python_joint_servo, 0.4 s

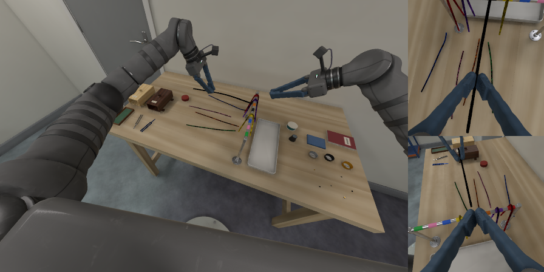R joints 60 53 -44 97 -101 80 -62, 611 -188 287, 31 73 -61, 94 -32 9, 0. L joints 78 24 -59 71 -128 107 -95, 665 76 241, 10 -45 -89, -96 19 -20, 2. Camera 94 13 619, 60 10 -79, 17 -99 0
right.servo_j([1.056, 0.919, -0.767, 1.694, -1.765, 1.400, -1.088])
right.gripper.move(0.000)
left.servo_j([1.358, 0.425, -1.029, 1.240, -2.229, 1.863, -1.660])
left.gripper.move(0.002)

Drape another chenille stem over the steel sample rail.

right.servo_j([1.054, 0.919, -0.767, 1.694, -1.765, 1.398, -1.088])
left.servo_j([1.352, 0.266, -1.049, 1.258, -2.329, 1.846, -1.497])
left.gripper.move(0.000)
